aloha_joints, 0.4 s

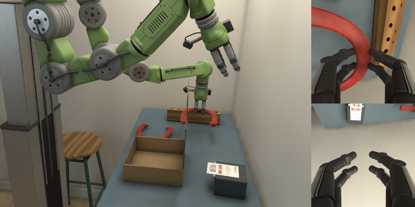R joints 6 9 88 41 73 -138 -32, 638 -168 483, 49 29 -82, -8 95 29, 25, tips 18 -21 146, 18 21 147, -18 21 147, -18 -21 147. L joints 14 15 36 48 18 -113 -71, 584 408 121, 0 34 -94, 4 94 34, 23, tips 19 18 145, 18 -21 146, -18 -21 146, -18 18 145. Torso joints 813. Base. Camera 525 -1034 670, -11 93 -35, 99 13 3
[0.246, 0.257, 0.626, 0.833, 0.307, -1.964, -1.238, 0.18, 0.019, 0.018, 0.145, 0.018, -0.021, 0.146, -0.018, -0.021, 0.146, -0.018, 0.018, 0.145, 0.112, 0.164, 1.538, 0.720, 1.283, -2.405, -0.557, 0.20, 0.018, -0.021, 0.146, 0.018, 0.021, 0.147, -0.018, 0.021, 0.147, -0.018, -0.021, 0.147, 0.813, 0.000, 0.000, 0.000]

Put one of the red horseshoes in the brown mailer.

[0.250, 0.305, 0.598, 0.791, 0.320, -1.953, -1.245, 0.06, 0.018, -0.007, 0.133, 0.018, 0.020, 0.120, -0.018, 0.020, 0.120, -0.018, -0.016, 0.128, 0.108, 0.205, 1.489, 0.707, 1.262, -2.382, -0.578, 0.20, 0.018, -0.021, 0.146, 0.018, 0.021, 0.147, -0.018, 0.021, 0.147, -0.018, -0.021, 0.147, 0.814, -0.093, -0.017, -0.002]
